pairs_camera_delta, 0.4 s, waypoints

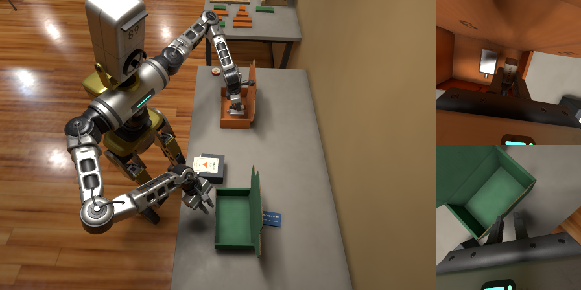R -37 247 1004, 40 71 58, -57 69 -45, 22. L 108 -196 1309, 23 52 82, 1 84 -54, 23. Base. Camera 1117, 1 -54 -84

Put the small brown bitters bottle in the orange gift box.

L: position x=+2 y=+36 z=+50 rotation rx=-0.1 ry=+0.3 rz=+0.3 grip=-5 | base forward=+0 left=+0 turn_left=+0.0
